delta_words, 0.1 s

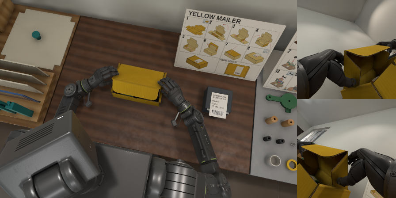R 57 929 333, -63 39 67, -19 -91 35, 50, tips 13 8 104, 18 70 106, 3 71 105, -10 71 102, -23 72 92. L -157 935 382, 86 40 32, -33 91 -24, 51, tips 13 -8 104, 18 -72 105, 4 -71 105, -10 -71 102, -23 -73 92. Base. Camera 1830, 0 96 29, 100 0 0

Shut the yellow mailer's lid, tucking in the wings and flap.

R right 0 tipaway 0 close 1t500500500i500500499m500500500r500500500 L left 1 down 12 tipnear 1 tipleft 1 close 2t501500500i500505501m499500500r500500500l500500500 B500500500
